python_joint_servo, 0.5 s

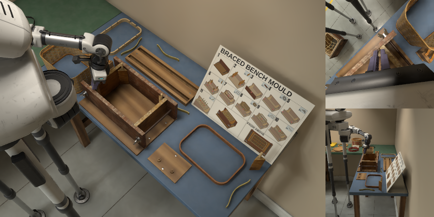R joints -113 96 94 143 -96 -99 160, 393 209 141, -29 5 -95, 16 99 0, 8. Torso joints 684. Base. Camera 286 -673 1264, 23 49 -84, 90 -43 -1
arm.servo_j([-1.978, 1.682, 1.648, 2.496, -1.681, -1.720, 2.786])
arm.gripper.move(0.008)
torso.move(0.684)
base.move(0.000, 0.000, 0.000)

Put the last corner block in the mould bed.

arm.servo_j([-1.980, 1.689, 1.632, 2.497, -1.698, -1.728, 2.787])
arm.gripper.move(0.030)
